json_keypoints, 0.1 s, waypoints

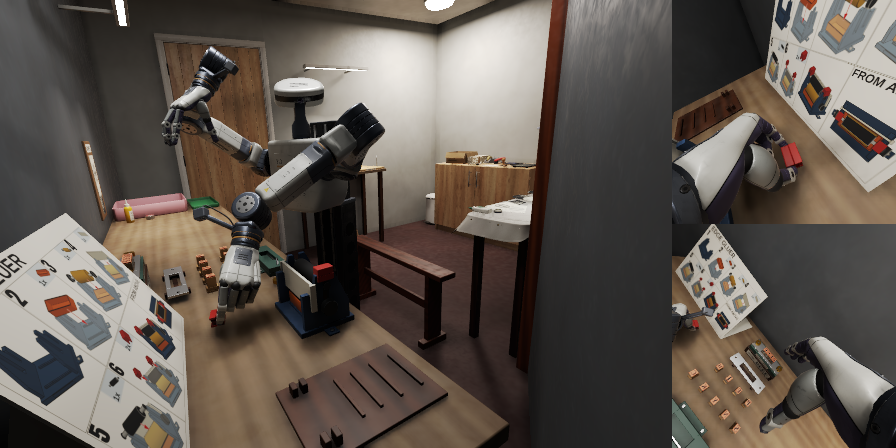R 516 72 382, 0 0 -100, 100 0 0, 96, tips 15 -12 123, 21 106 124, 4 106 125, -13 107 122, -28 104 102. L 677 372 41, 30 -21 -93, -57 -82 0, 17, tips 15 -24 124, 16 -68 125, 6 -44 65, -9 -41 58, -21 -40 53. Base. Camera 964 938 370, -73 -63 -26, -64 77 -6
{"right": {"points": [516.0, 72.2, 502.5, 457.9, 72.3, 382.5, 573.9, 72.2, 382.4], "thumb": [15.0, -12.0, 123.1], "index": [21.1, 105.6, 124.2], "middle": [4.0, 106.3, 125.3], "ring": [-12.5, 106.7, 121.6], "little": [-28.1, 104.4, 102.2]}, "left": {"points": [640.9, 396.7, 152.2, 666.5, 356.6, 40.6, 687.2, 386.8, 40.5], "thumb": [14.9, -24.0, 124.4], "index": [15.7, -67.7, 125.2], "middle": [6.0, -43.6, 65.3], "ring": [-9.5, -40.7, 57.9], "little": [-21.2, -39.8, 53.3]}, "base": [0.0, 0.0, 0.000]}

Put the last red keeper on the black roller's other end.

{"right": {"points": [515.8, 72.1, 502.5, 457.7, 72.2, 382.6, 573.7, 72.1, 382.5]}, "left": {"points": [636.9, 395.3, 180.4, 649.0, 368.8, 63.5, 664.0, 384.6, 63.5], "thumb": [16.0, -38.8, 121.2], "index": [17.4, -53.1, 121.4], "middle": [6.0, -44.6, 62.6], "ring": [-9.6, -41.0, 57.2], "little": [-21.3, -41.1, 50.8]}, "base": [-0.1, -0.2, 0.001]}
